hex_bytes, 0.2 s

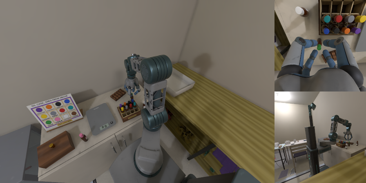R -41 577 561, 0 100 -1, -96 0 30, 31, tips 0 -25 157, 25 0 158, 0 25 157, -25 0 157. Base. Camera 711, 0 71 70, 100 0 0

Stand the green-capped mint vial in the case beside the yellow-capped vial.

74487E848800800800CDD800800800800800800800800800800800800800800800
